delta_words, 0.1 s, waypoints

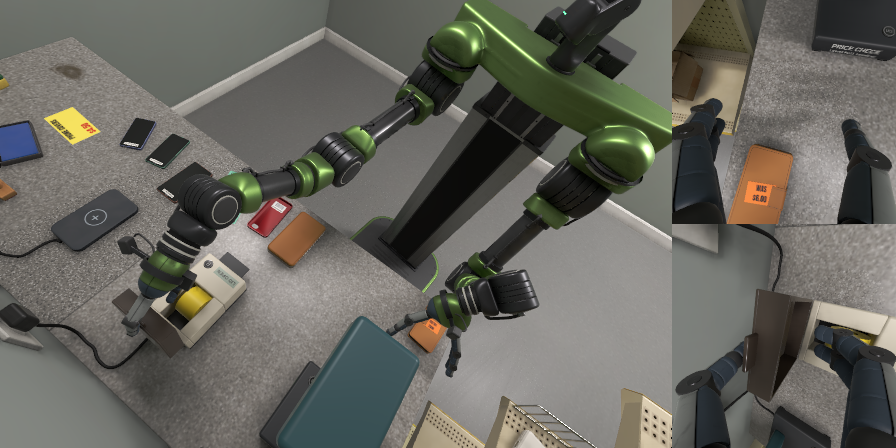R -208 612 155, -34 88 -34, 27 43 86, 67, tips 0 -43 146, 12 41 147, -12 41 147. L 345 693 121, -27 80 -53, -86 4 51, 126, tips 0 75 145, 12 -74 147, -12 -74 147. Camera 774, 18 84 52, 98 -21 0

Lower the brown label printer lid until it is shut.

R right 30 away 46 tipaway 0 open 1t500499500i500501500m500501500 L up 1 tipaway 0
